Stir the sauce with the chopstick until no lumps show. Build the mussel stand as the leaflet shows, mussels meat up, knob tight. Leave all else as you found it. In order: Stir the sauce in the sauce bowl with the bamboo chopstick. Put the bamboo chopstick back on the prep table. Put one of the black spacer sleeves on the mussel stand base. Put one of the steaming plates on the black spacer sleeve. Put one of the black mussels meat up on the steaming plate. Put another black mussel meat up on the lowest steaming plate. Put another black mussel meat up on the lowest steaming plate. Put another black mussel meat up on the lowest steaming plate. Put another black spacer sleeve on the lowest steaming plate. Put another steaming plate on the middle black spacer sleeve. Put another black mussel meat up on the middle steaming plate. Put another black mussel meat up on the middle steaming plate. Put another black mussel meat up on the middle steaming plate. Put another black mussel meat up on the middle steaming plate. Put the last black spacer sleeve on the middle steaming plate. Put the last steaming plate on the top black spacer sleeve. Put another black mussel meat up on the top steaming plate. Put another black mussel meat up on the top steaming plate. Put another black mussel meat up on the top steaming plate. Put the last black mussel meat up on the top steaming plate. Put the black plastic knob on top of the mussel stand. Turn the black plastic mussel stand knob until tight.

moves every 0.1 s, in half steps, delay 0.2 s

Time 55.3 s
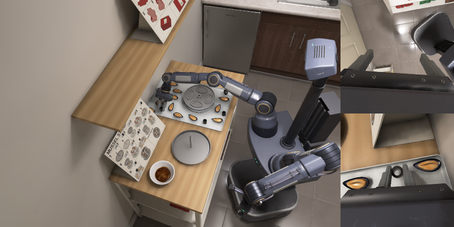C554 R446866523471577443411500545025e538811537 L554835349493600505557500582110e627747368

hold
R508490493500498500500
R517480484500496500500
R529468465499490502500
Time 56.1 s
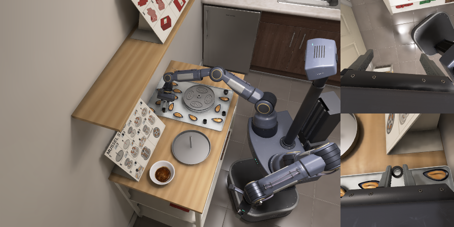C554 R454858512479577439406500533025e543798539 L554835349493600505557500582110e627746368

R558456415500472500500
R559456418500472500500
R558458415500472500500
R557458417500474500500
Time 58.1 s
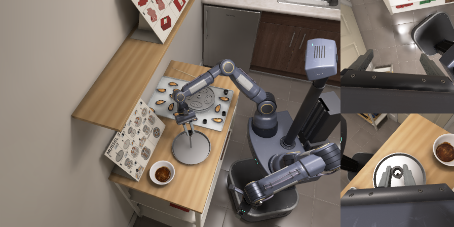C554 R495831451523577440407500463025e549774524 L554835348493600505557500582110e627747368

R505526498
R502530501
R500530500500502500500
R503534499500504500500
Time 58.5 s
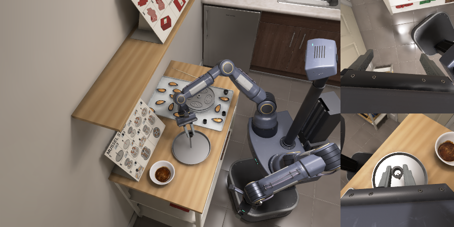C554 R496836450523577440407500463025e549774524 L554835348493600505557500582110e627747368

R503546499500514500500
R502566496498524499500
R500572496497530501500
R500580496499532502500
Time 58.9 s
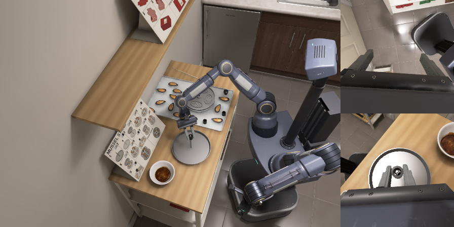C554 R495847451517577438404500473025e548776526 L553835349493600505557500582110e627747368

R499582497500532500500
R499576497500530500500
R500564500500526500500
R500544500500516500500
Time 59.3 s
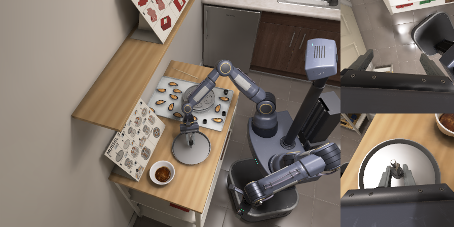C554 R495865450502576436400500497025e547780529 L554835349493600505557500582110e627747368

R503530499502508501500
R503522499500502500521
R503510499
R503502499500500500500
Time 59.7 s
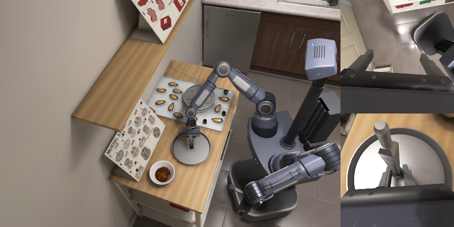C554 R494873450497577436400500505025e545782529 L554835349493600505557500582110e627746368

hold
hold
hold
hold
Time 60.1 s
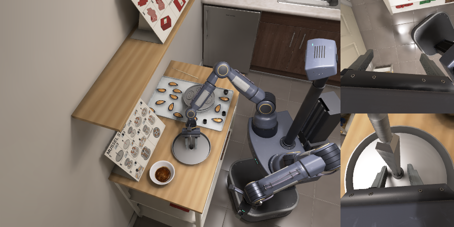C554 R495873450497577436400500505046e545783529 L554835348493600505557500582110e627747368

hold
hold
hold
R499498502
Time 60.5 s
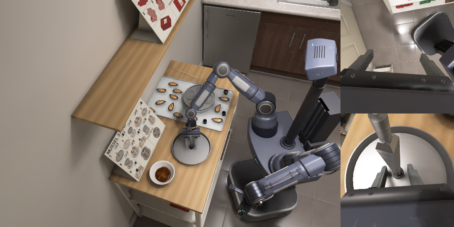C554 R495873450497577436400500505046e545782529 L554835348493600505557500582110e627747368

hold
hold
hold
R503490513
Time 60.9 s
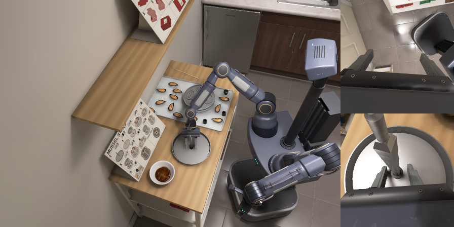C554 R494873450497577436400500505046e545783529 L554835348493600505557500582110e627747368

R504480527
R506462546
R509450563
R515454586
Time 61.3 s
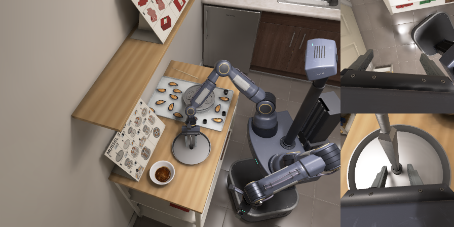C554 R495869456497577436400500505046e549780532 L554835348493600505557500582110e627747368

R520468598
R523476606
R524478608
R524480608
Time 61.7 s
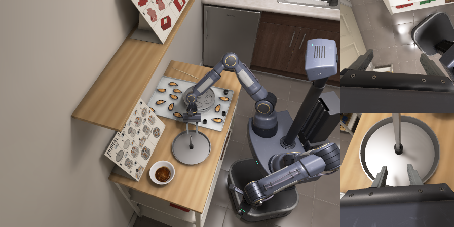C554 R498861476497577436400500505046e561774541 L554835349493600505557500582110e627747368

R524482608
R525480606
R524480608
R524480608
